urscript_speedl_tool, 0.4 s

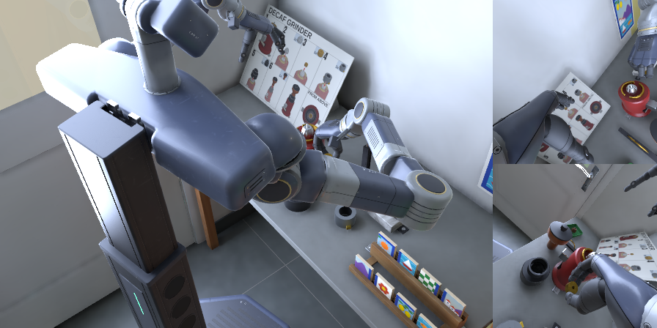R 138 1072 1044, 0 100 0, -69 0 72, 17, tips 15 30 124, 23 62 125, 6 62 126, -10 42 56, -22 42 51. L -28 888 1280, 0 100 0, -97 0 -26, 96, tips 15 12 123, 21 -106 124, 4 -106 125, -13 -107 122, -28 -104 102. Base. Camera 1981, -6 72 69, 100 8 0

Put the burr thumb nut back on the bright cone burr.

speedl(in_tool([-0.033, 0.123, -0.163, 0.01, -0.02, -0.97]), a=5) # right
rq_move(248) # right
set_thumb([0.000, 0.000, 0.000]) # right
set_index([0.000, 0.000, 0.000]) # right
set_middle([0.000, 0.000, 0.000]) # right
set_ring([0.000, 0.000, 0.000]) # right
set_little([0.000, 0.000, 0.000]) # right
speedl(in_tool([0.000, 0.000, 0.000, 0.00, 0.00, 0.00]), a=5) # left
rq_move(0) # left
set_thumb([0.000, 0.000, 0.000]) # left
set_index([0.000, 0.000, 0.000]) # left
set_middle([0.000, 0.000, 0.000]) # left
set_ring([0.000, 0.000, 0.000]) # left
set_little([0.000, 0.000, 0.000]) # left
set_base([0.000, 0.000, 0.000])
